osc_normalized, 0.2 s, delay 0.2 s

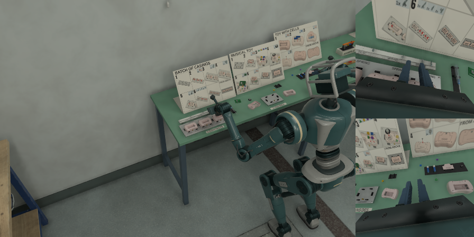R 473 -356 973, 82 13 -56, 15 -99 -1, 16. L 547 420 883, 76 2 -65, 2 -100 0, 22. Base. Camera -792 1158 2242, 68 -25 -68, -40 -92 -6

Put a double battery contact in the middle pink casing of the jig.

[0.000, 0.000, 0.000, 0.000, 0.000, 0.000, 0.71, 0.046, -0.034, -0.077, -0.006, -0.020, -0.012, 0.60, 0.000, 0.000, 0.000]
